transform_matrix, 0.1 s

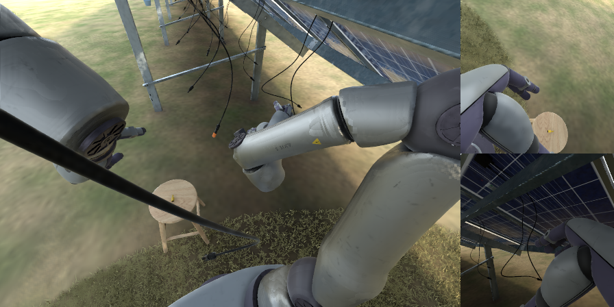R 452 -322 1085, 86 -16 -49, 13 -85 52, 106, tips 16 -12 136, 28 115 137, 5 116 138, -18 116 134. L 376 95 1179, 69 -30 -66, -1 -92 40, 106, tips 17 12 136, 28 -115 137, 6 -116 138, -11 -34 97. Camera 44 -30 1444, 63 -26 -73, -38 -93 0
right matrix: 0.497 0.134 0.858 0.452 0.507 -0.847 -0.162 -0.322 0.704 0.515 -0.488 1.085; gripper: 0.106; thumb: 0.016 -0.012 0.136; index: 0.028 0.115 0.137; middle: 0.005 0.116 0.138; ring: -0.018 0.116 0.134
left matrix: 0.725 -0.007 0.688 0.376 0.272 -0.916 -0.296 0.095 0.633 0.401 -0.662 1.179; gripper: 0.106; thumb: 0.017 0.012 0.136; index: 0.028 -0.115 0.137; middle: 0.006 -0.116 0.138; ring: -0.011 -0.034 0.097

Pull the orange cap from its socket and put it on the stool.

left matrix: 0.725 -0.007 0.689 0.376 0.272 -0.916 -0.296 0.095 0.633 0.401 -0.662 1.180; ring: -0.011 -0.031 0.088
